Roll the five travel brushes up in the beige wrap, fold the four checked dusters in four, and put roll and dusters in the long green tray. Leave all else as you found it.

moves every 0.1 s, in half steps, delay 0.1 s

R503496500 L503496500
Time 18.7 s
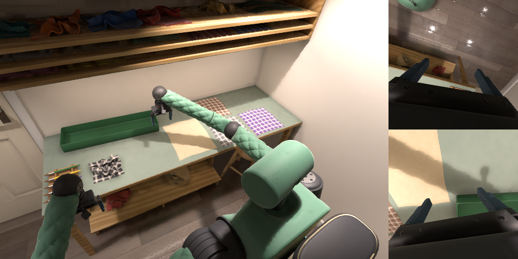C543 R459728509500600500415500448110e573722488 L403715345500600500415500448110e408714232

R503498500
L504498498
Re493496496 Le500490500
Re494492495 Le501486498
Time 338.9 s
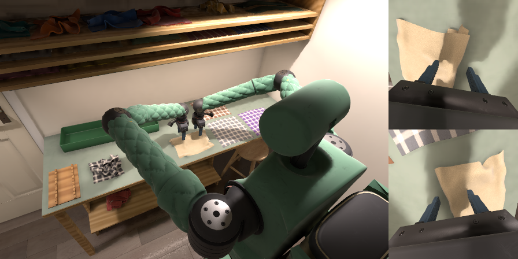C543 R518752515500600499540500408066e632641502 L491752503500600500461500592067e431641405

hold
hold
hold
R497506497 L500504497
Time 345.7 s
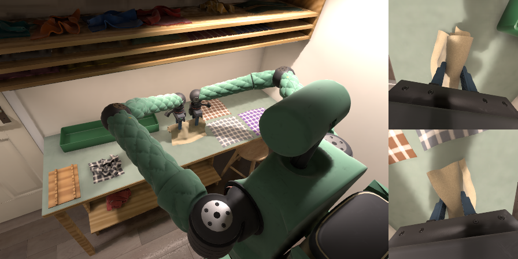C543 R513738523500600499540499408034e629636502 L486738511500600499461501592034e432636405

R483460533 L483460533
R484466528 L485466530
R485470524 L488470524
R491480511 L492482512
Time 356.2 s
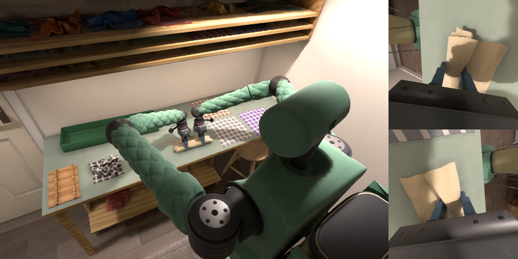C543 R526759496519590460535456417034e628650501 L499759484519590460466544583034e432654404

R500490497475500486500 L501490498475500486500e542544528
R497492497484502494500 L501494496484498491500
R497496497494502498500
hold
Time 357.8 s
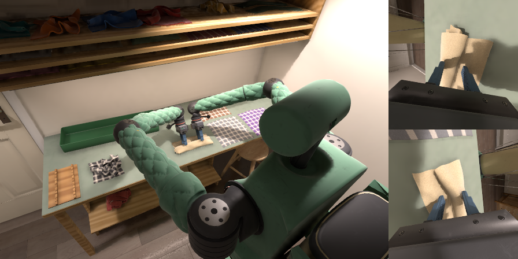C543 R524758500524584451532445423042e621653501 L497757489524583450468555577042e438658409

R491498516505500504500 L489498516506500502500
R490498518504500501500 L490498518506500502500e526506519
R489496519506500502500 L490498518505500504500e527504518
R489496519506500502500 L489496519505500504500
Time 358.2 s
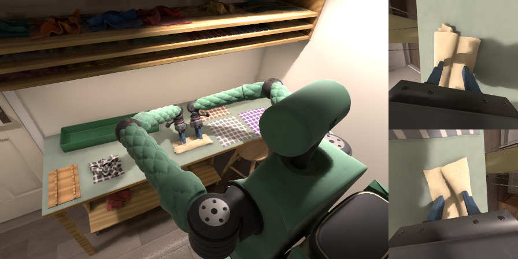C543 R521758505523586454533448421045e620653501 L494758494523586454467551579045e439658410

R489496519506500502500 L489496519506500502500
R489496516507500504506 L490494518507500504506
R490488515513500506500e487494500 L491488513513500506500
R492478512521500510505e502478501 L492478512521500510505
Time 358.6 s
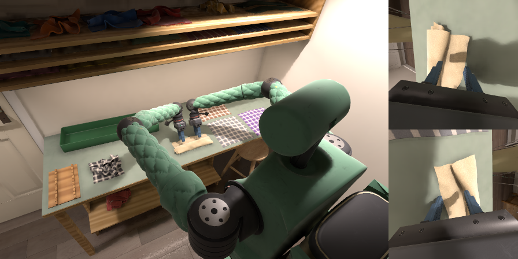C543 R519758510520589458534454418051e618653501 L492757498520589458466546582051e441657411

R494466510528500513500 L491468511528500513500
R495464509528500513500 L495462509528500513500
R496474505516500509500 L496474505516500509500
hold
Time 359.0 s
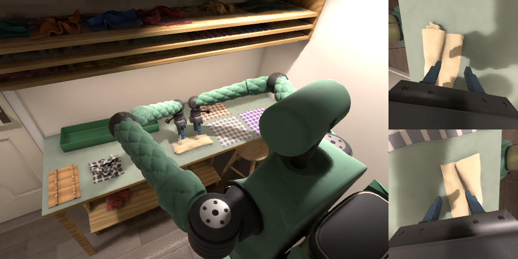C543 R518751513512596475538473412056e624645502 L491751501512596476462527589056e435648408

hold
hold
R519494487512500505494 L495494475512500505494e485486487
R541490474522500511487 L493490449522498511487
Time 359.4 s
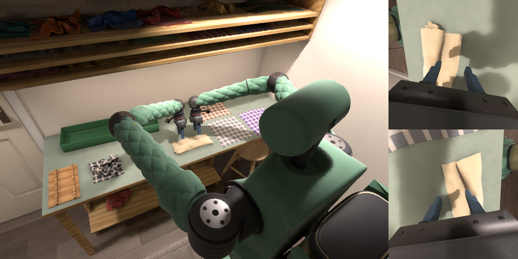C543 R518752513511597477538474411056e624644502 L491752501511597477462526589056e435647408

R554486465525498514500 L491486434525498514500
R554490465524498512488e558486497 L492490433524498512495
R549496468519498508500e548490496 L491496440519498508500
R542502470513498506496e535502496 L495504448513498506496
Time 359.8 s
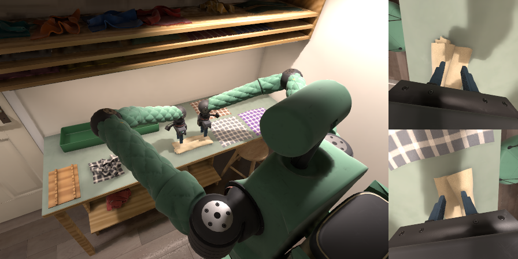C543 R529750506502600495540495409038e640639501 L489750487502600496459505591038e424637398

R539510470 L498510451
R536516470502498501496 L503516450502498501496
R532516472 L505516457
R526512475500498500500e506510500 L503514463
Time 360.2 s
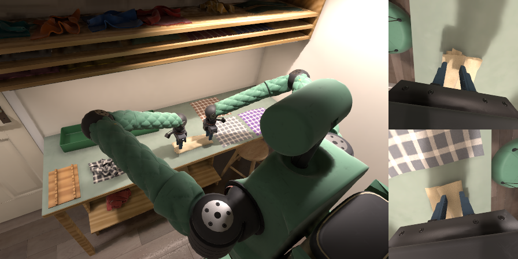C543 R537752501500600500542500409030e649639499 L489752478500600500458500591030e419634392

R515506486 L501506477e500510500
R504498493
hold
hold
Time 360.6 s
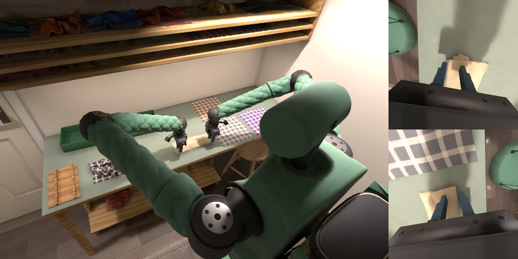C543 R540754497499600500542500409030e652639499 L489754474500600500458500591030e418634391

R500504497 L500502497
R500510497 L500508497
R501512498 L500512497
R501512498 L500514497
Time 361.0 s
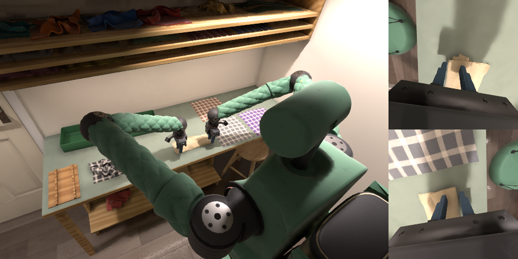C543 R540756498500600500542500409030e652640499 L489756474500600500458500591030e418635391

R501514498 L500514497
R500514497 L501514498
R500512497 L501512498
R500510500 L500510497
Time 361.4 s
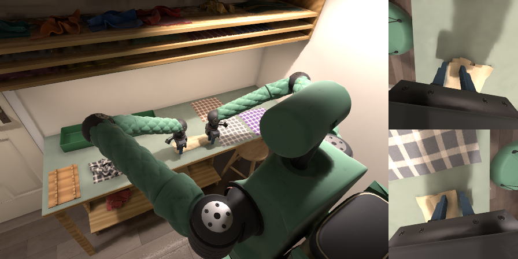C543 R541760498500600500542500409030e651642499 L489760474500600500458500591030e418638392

hold
hold
R500496497
hold
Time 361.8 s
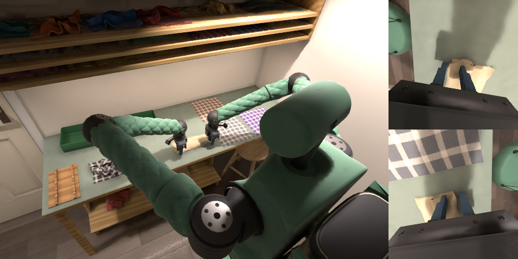C543 R541761498500600500542500409030e651643499 L489761474500600500458500591030e418639392

R500498497501500498496 L501498496498500499496
hold
R500496497500500500500 L500500497
hold
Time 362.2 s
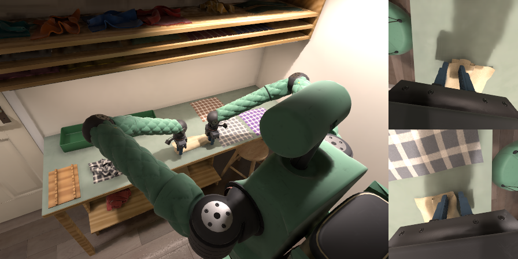C543 R541761498500600500542500409026e650643499 L489761474500600500458500591026e418639392

hold
L500498497
hold
hold
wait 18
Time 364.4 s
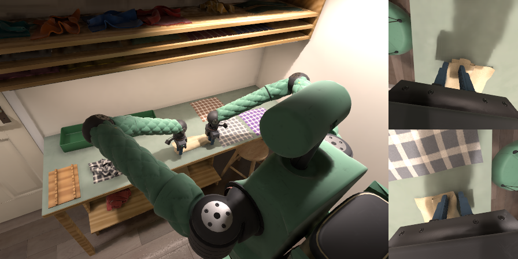C543 R541761498500600500542500409026e651643499 L489761474500600500458501591026e418639392

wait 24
R500498497500500500496 L500498497500500500496
hold
hold
hold
hold
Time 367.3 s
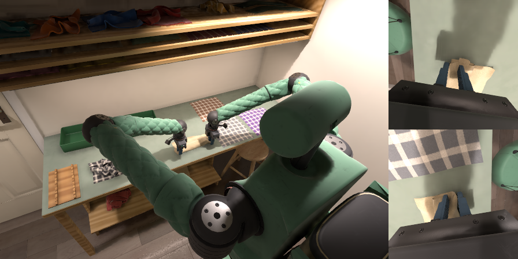C543 R541761498500600500542500409022e651643499 L489761474500600500458501591022e418639392

hold
hold
R498496499
hold
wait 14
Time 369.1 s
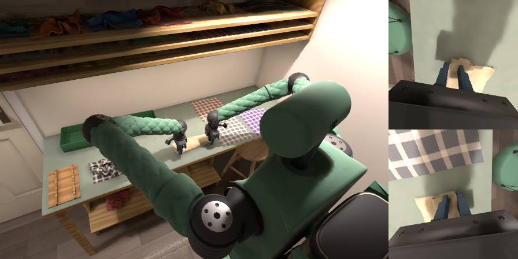C543 R541761498500600500542500409022e651643499 L489761474500600499458501591022e418639392

hold
hold
hold
hold
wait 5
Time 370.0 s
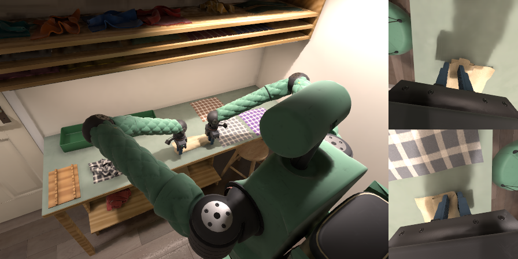C543 R541761498500600500542500409022e651643499 L489761474500600499458501591022e418639392

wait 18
R501496498500500500497 L500498497500500500496
hold
hold
R500498497500500500497
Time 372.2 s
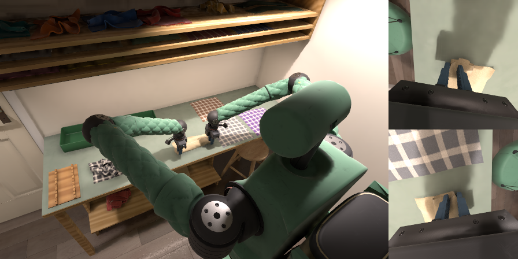C543 R541761498500600499542500409019e651643499 L489761474500600499458501591018e418639392

Re482502503
hold
hold
hold
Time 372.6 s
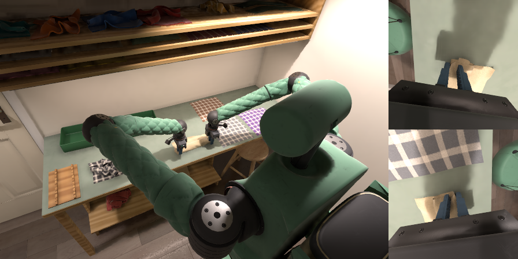C543 R541761498500600499542499409016e650642499 L489761474500600499458501591018e418639392

R500496497
R500496497501500498503
hold
R500496497500500500500
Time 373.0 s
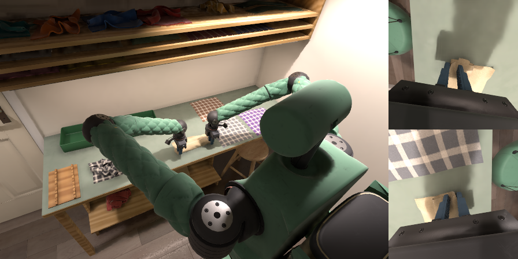C543 R541761498500600500542500409018e650642499 L489761474500600499458501591018e418639392

R500496497500500500497
hold
R500498497500500500509
hold
hold
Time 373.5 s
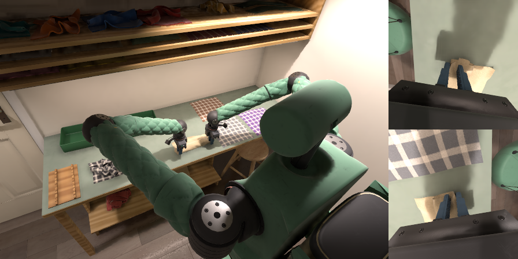C543 R541761498500600499542499409018e650642499 L489761474500600499458501591018e418639392

R498496499
hold
R500496497
hold
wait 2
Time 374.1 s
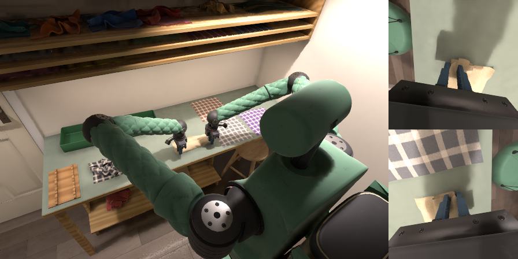C543 R541761498500600499542499409018e650642499 L489761474500600499458501591018e418639392

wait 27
R500496497500500500497 L501498498500500500496
hold
L500498497
R500498497502500501497
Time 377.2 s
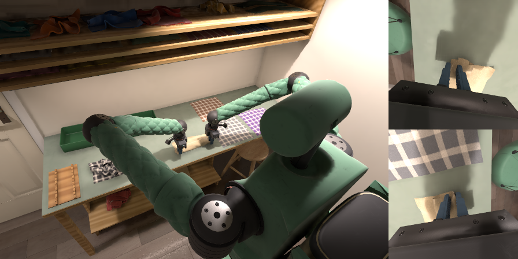C543 R541761498500600499542499409015e650642499 L489761474500600499458501591015e419639392

hold
hold
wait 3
R498496499500500500503
hold
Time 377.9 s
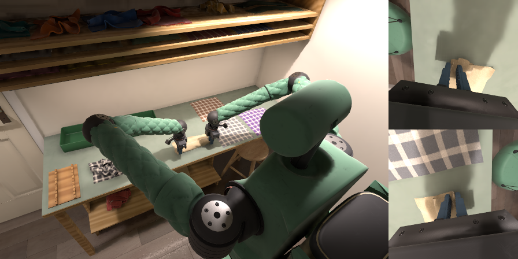C543 R541761498500600500542500409012e650642499 L489761474500600499458501591015e418639392

hold
hold
R500498497501500498497
hold
